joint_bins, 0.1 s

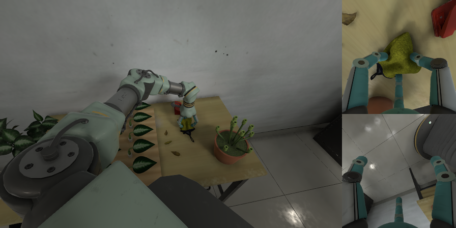R joints 79 98 -92 137 -127 96 110, 252 -431 200, 0 0 -100, 17 99 0, 142, tips 0 -82 147, 71 41 147, -71 41 147. L joints 76 37 -108 60 -106 72 50, 577 343 32, 0 0 -100, 69 72 0, 57, tips 0 36 147, 32 -18 147, -31 -18 147. Torso joints 393. Base. Head 40 46. Camera 87 51 698, 53 45 -72, 64 -77 0

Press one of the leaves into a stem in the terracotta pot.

128 128 128 128 128 128 128 255 128 128 128 128 128 128 128 128 128 134 131 127 134 127 132 129 64 128 128 128 127 128 128 129 129 128 128 128 128 128 128 128
